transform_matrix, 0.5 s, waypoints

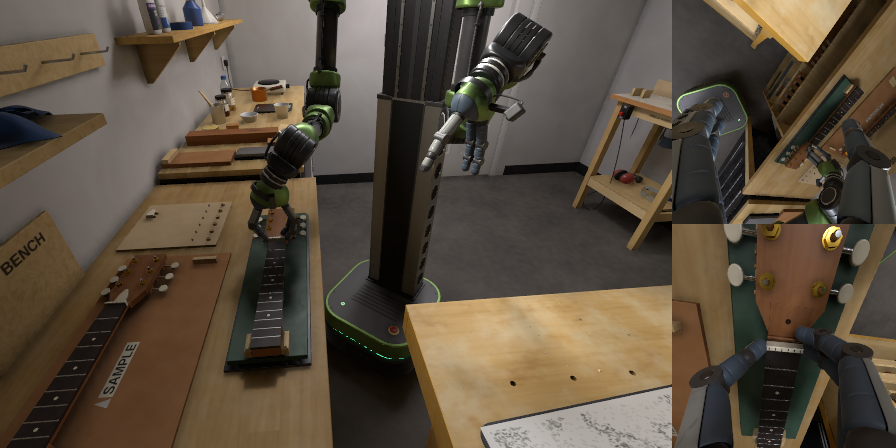R 577 -40 70, 0 0 -100, -80 60 0, 34, tips 0 -27 145, 12 21 146, -12 27 147. L 441 324 298, 27 -10 -96, 91 -31 29, 126, tips 0 75 145, 12 -74 147, -12 -74 147. Base. Camera 1036 490 557, -67 -49 -56, -58 81 -2
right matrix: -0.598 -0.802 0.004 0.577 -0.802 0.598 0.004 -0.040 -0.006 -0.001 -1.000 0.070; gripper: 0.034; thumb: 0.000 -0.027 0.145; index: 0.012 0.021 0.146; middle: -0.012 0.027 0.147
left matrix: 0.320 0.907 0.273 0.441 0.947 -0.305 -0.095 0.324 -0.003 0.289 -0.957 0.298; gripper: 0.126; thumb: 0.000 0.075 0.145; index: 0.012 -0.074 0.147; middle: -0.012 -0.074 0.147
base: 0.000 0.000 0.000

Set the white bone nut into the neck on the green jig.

right matrix: -0.598 -0.802 0.005 0.579 -0.802 0.598 0.005 -0.039 -0.007 -0.001 -1.000 0.065; gripper: 0.019; thumb: 0.000 -0.022 0.144; middle: -0.012 0.018 0.145
left matrix: 0.320 0.907 0.274 0.441 0.948 -0.306 -0.094 0.324 -0.002 0.290 -0.957 0.298
